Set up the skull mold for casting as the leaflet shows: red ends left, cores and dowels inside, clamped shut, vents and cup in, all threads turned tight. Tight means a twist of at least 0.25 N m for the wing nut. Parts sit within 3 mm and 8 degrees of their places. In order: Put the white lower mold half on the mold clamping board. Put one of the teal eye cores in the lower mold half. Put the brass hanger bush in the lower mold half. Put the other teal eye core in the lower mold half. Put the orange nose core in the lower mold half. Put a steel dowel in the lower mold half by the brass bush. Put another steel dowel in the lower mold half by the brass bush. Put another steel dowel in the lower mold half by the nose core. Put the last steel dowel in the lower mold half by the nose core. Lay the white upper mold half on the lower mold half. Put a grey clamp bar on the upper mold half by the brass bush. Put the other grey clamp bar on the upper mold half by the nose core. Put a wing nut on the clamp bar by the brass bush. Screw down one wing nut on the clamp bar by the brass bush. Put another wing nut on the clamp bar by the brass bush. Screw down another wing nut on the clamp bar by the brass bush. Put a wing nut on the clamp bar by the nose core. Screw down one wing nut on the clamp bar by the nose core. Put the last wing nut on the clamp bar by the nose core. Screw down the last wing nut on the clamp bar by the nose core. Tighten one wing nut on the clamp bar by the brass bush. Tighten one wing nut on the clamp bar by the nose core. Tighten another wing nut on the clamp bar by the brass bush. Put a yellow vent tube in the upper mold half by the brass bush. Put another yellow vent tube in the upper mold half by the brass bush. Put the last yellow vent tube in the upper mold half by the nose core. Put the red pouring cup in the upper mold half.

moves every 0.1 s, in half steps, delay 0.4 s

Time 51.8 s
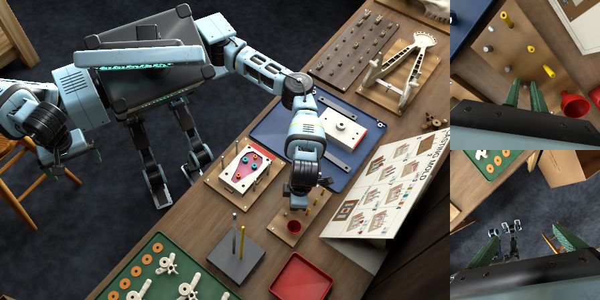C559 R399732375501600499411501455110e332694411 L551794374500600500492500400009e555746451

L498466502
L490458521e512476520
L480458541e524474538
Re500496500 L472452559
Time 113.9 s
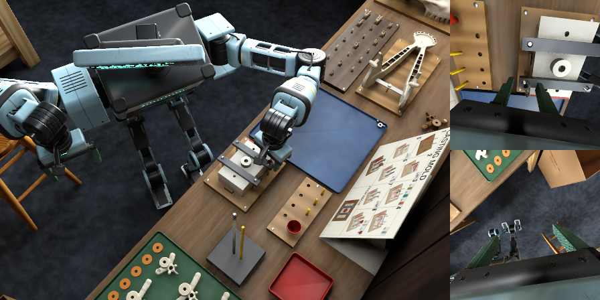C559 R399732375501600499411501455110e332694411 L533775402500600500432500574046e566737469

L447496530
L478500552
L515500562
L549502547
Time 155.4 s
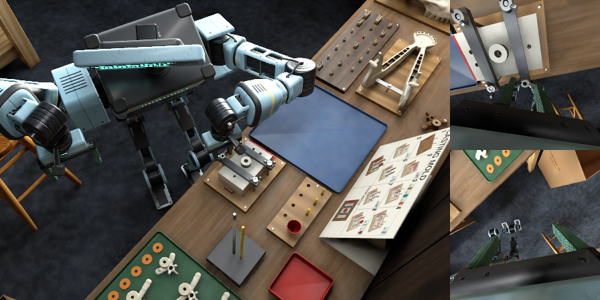C559 R399732375501600499411501455110e332694411 L495773408500600500406500466038e556733454

L500500500500500500508
hold
hold
L502500498
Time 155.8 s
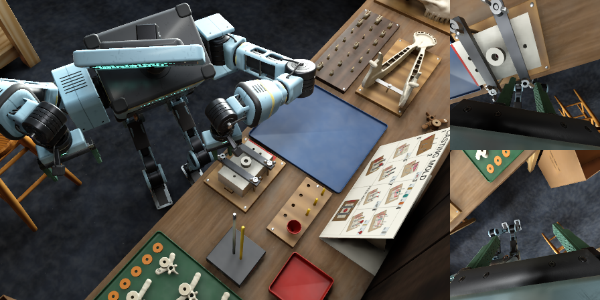C559 R399732375501600499411501455110e332694411 L495772408500600500405500468047e556733454

L507500484
L508502472
L500504473
L486504481
L466502477e471492471
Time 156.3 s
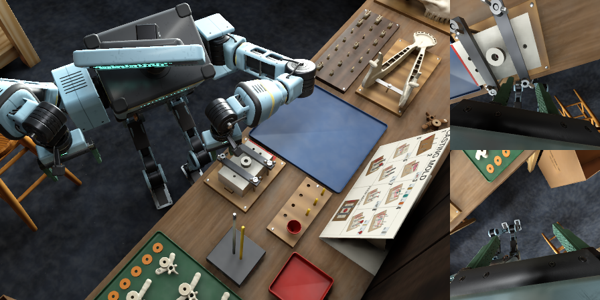C559 R399732375501600499411501455110e332694411 L495772408500600500405500468046e555733454

L451500474e459488462
L443500500e467486472
L446500536e488492490
L479500562e513496514
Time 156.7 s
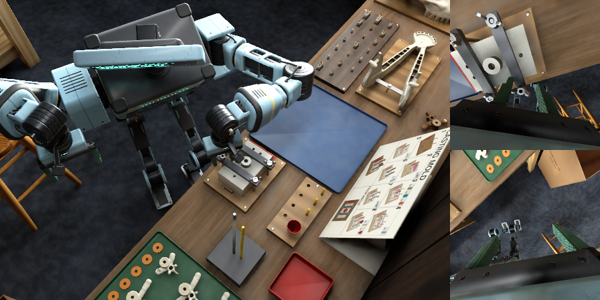C559 R399732375501600499411500455110e332694411 L494773403500600500405500468046e552733449

L510500567
L541500540
L558502502
L551502462
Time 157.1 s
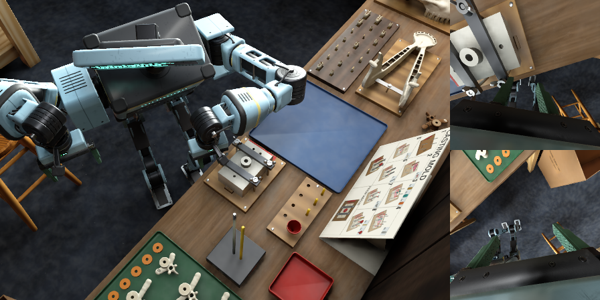C559 R399732375501600499411501455110e332693411 L483773405500600500405500468046e548731447

L529500436
L489500437
L456502458
L443502500e467486472
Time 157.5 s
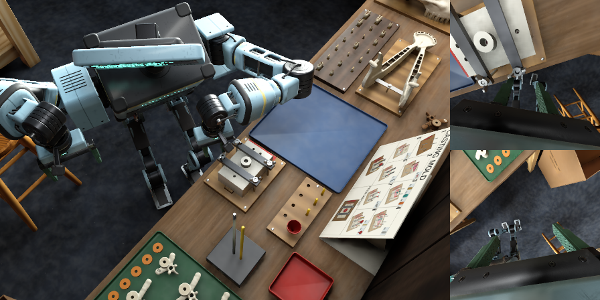C559 R399732375501600499411501455110e332693411 L493773409499600500405499468046e555733453

L447500540
L477498564
L512500565
L544500535
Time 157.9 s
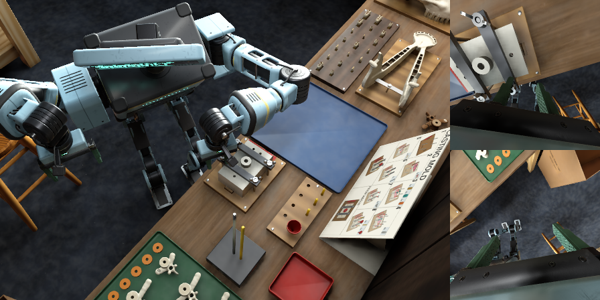C559 R399732375501600499411500455110e332693411 L488774400500600500405500468047e548732446

L559502498
L550502458
L525502435
L485502438
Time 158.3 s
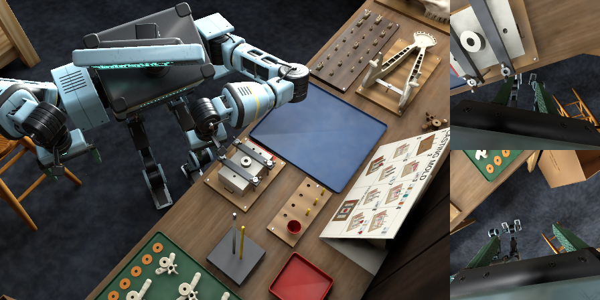C559 R398732375501600499411501455110e332693411 L486773412500600499405499468046e553732451

L453502463
L442500506e470490474
L450498543e493486497
L481498563
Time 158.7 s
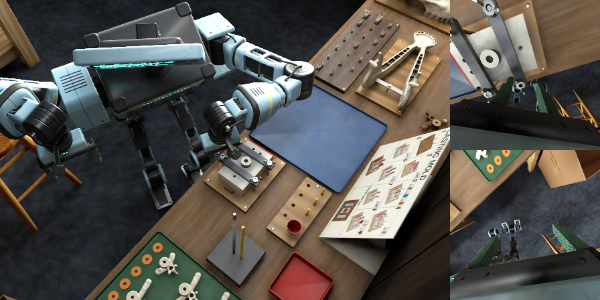C559 R399732375501600499411500455110e332693411 L493774403499600500405500468047e551734449

L516500564
L548502533
L560502493
L546502455
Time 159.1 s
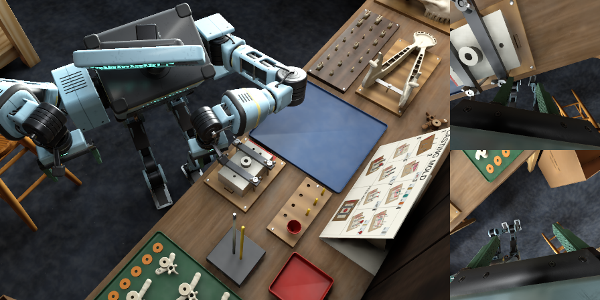C559 R399732375501600499411501455110e332693411 L483774406500600500405500468046e549732447

L518502433
L481500439
L450500468
L443500510e473486477
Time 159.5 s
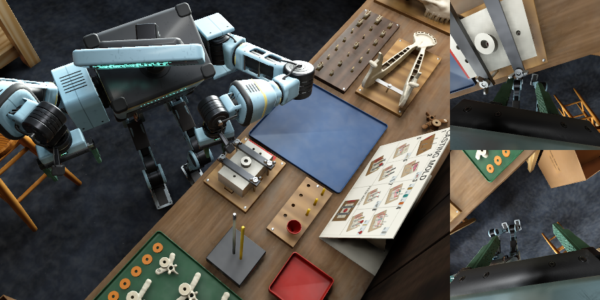C559 R399732375501600499411501455110e332693411 L492774410499600500405499468046e555734453

L451500547
L485500565
L519500561
L551500528
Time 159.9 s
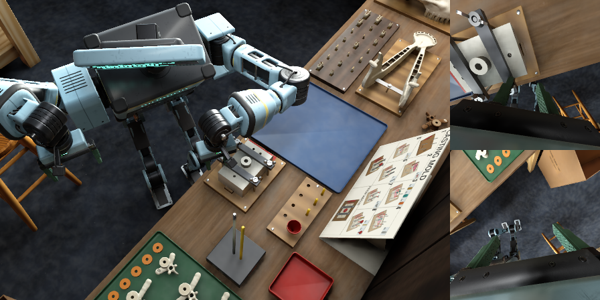C559 R399732375501600499411500455110e332693411 L486774401500600500405500468046e548733446

L561502489
L545502452
L519498435
L502486451
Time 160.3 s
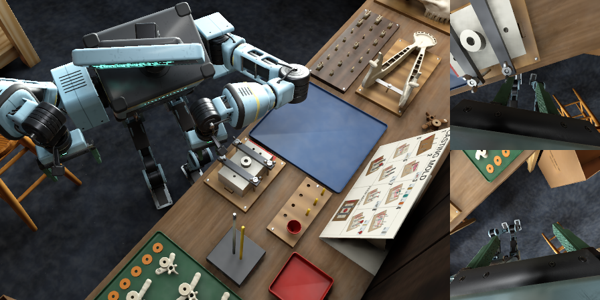C559 R398732375501600499411501455110e332693411 L486774412500600499405499468046e553733451

L500474480
L500478498
L500490502
hold
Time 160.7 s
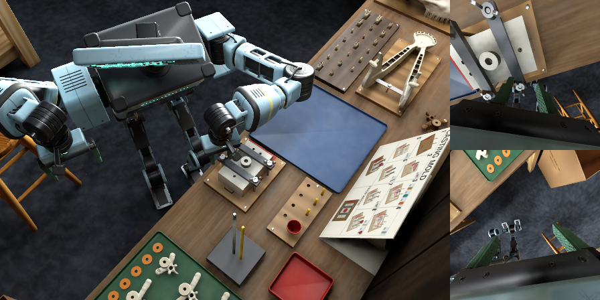C559 R399732375501600499411501455110e332693411 L494773402500600501405500468046e552734450

hold
L503498516500504500500e509492512
L504496530500510500486
L505510534500512500500
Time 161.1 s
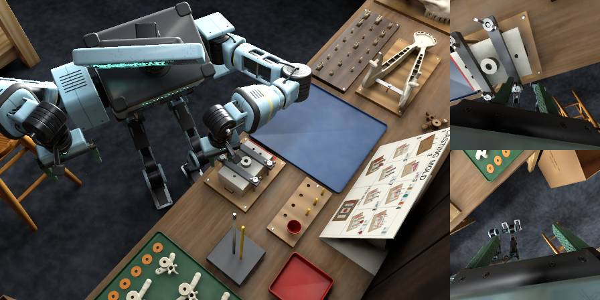C559 R399732375501600499411500455110e332693411 L494770401500600500405500468046e552733450

L504526530500510500500
L504532518
L501528506
L500516500
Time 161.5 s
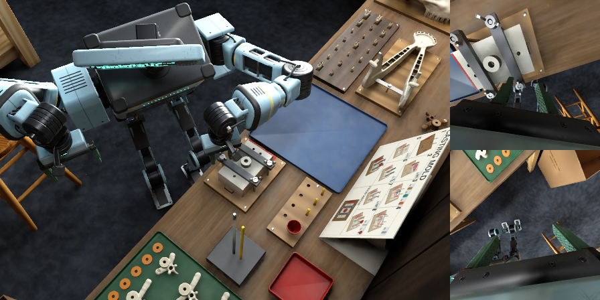C559 R399732375501600499411501455110e332693411 L494770405500600500404500472039e554732453

L500506500
hold
L500500500500502500468
hold
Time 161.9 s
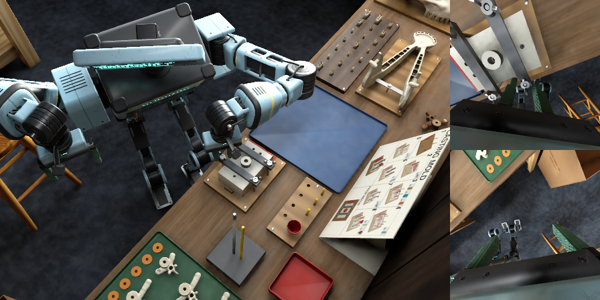C559 R399732375501600499411501455110e332693411 L495776408500600500403500475032e556736454

L500500500
hold
hold
hold
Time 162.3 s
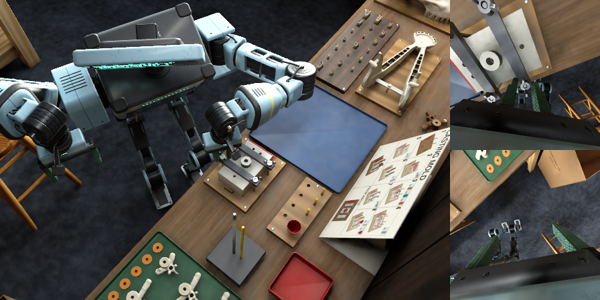C559 R399732375501600499411501455110e332693411 L495776408500600500403500476016e556736454

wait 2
L500500500500542500500
L500500500500584500500
L500500500500602500500e499512496
L500500500500604500500e500494500
L500500500500604500500e498488502
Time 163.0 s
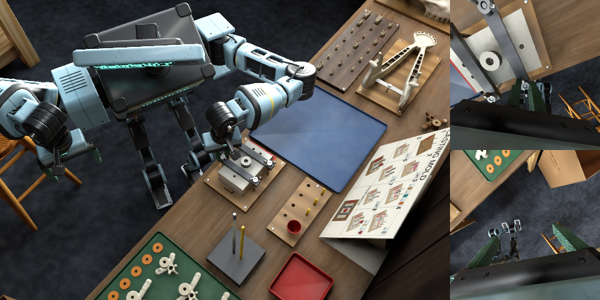C559 R399732375501600499411501455110e332693411 L495776408500600500400500497016e556736454

L500500500500600500500
L500500500500590500500e500506498
L500500500500578500500
L500500500500572500500e500506498
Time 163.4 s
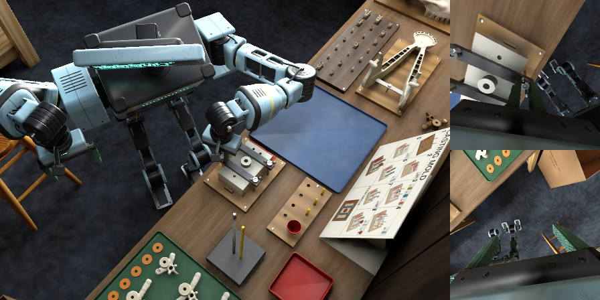C559 R399732375501600499411501455110e332693411 L495776408500600500419500559016e556737453

L500500500500568500500e500486502
L500500500500554500500
L500500500500536500500
R500500500 L500500500500490500500
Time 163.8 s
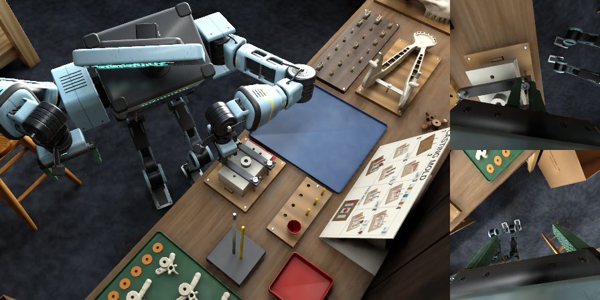C559 R399732375501600499411501455110e332693411 L495776408500600500473500596016e556738453

hold
hold
hold
hold
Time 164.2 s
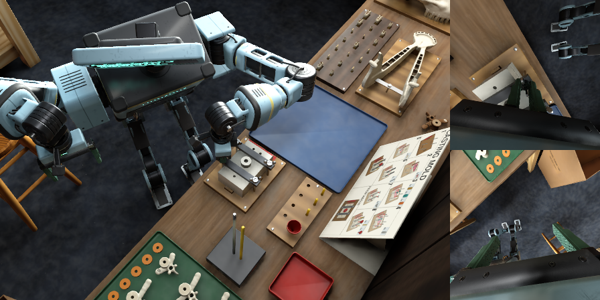C559 R399732375501600499411501455110e332693411 L495776408500600500484500599016e556737453

L500500500500500500510
hold
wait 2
L500496500
L500486500
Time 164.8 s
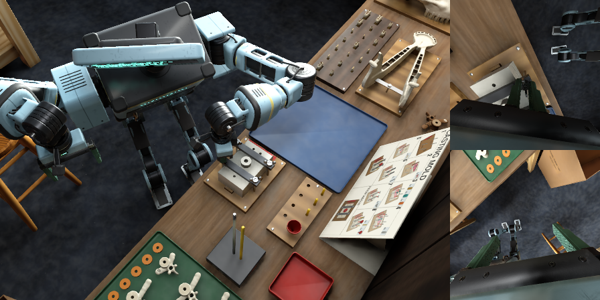C559 R399732375501600499411501455110e332693411 L495776408500600500483500599024e556737453

L502474502500494500500
L508468509500480500500
L514466517500458500500
L520474524500430500500e514474528
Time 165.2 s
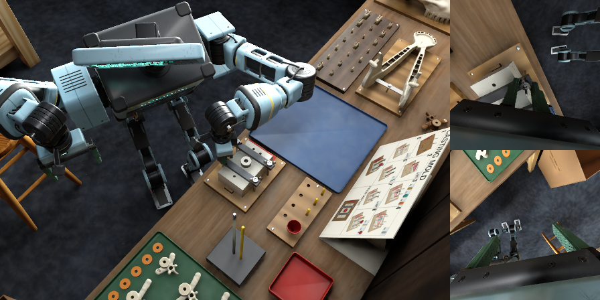C559 R399732375501600499411501455110e332693411 L495774408500600500482500598026e556736453

L520484526500408500506e518472535
L520490526500394500500e518474537
L520492526500388500500e515480534
L522492526500386500500e516478537
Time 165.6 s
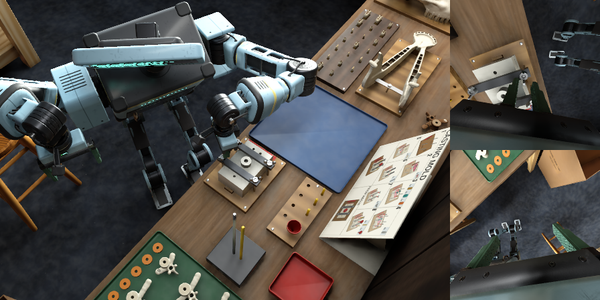C559 R399732375501600499411501455110e332693411 L498769412500600500454500589026e558731457

L522496526502388502500e514478538
L520502524500400502500
L519512522500420500500
L516530519500448500500
